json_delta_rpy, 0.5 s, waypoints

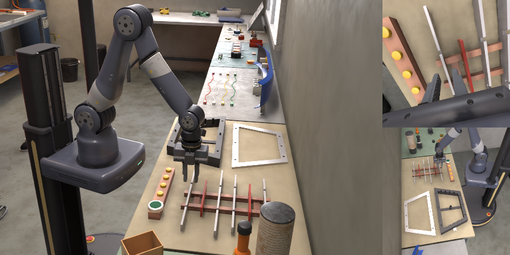R 416 29 864, 1 0 -100, 96 29 1, 26. Camera 864 -978 1579, -37 82 -43, 91 42 2

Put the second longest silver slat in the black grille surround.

{"arm": {"position": {"x": -2.9, "y": -0.2, "z": -49.4}, "rotation": {"roll": -0.1, "pitch": 0.6, "yaw": 0.0}}}
